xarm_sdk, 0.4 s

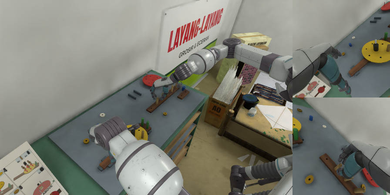R 760 -141 903, 5 0 -100, 99 10 5, 24, tips 21 36 153, 33 80 155, 9 80 154. L 813 419 1002, -1 0 -100, -90 44 0, 119, tips 21 14 152, 34 -129 154, 9 -130 155. Base. Camera 499 808 1677, 27 -73 -63, -92 -39 7
right.set_servo_cartesian([760.2, -140.9, 903.3, 177.2, 0.1, 95.7])
right.set_gripper_position(172)
right.move_thumb(21.3, 35.7, 153.0)
right.move_index(33.3, 80.0, 154.7)
right.move_middle(9.1, 80.2, 154.0)
left.set_servo_cartesian([812.6, 419.5, 1002.0, 179.7, -0.2, -116.2])
left.set_gripper_position(850)
left.move_thumb(21.1, 13.9, 151.7)
left.move_index(33.6, -129.2, 153.9)
left.move_middle(9.1, -130.1, 154.5)
base.move(0.0, 0.0, 0.0)

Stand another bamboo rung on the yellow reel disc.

right.set_servo_cartesian([759.8, -140.8, 892.2, 177.2, 0.0, 95.7])
right.set_gripper_position(171)
right.move_thumb(21.4, 35.7, 153.0)
right.move_index(33.4, 80.4, 154.2)
right.move_middle(9.1, 80.5, 154.1)
left.set_servo_cartesian([812.3, 419.7, 1001.9, 179.7, -0.2, -116.2])
left.move_thumb(20.9, 13.9, 151.7)
left.move_index(33.0, -129.9, 153.8)
left.move_middle(9.1, -130.3, 154.5)
base.move(-0.2, 0.0, 0.0)
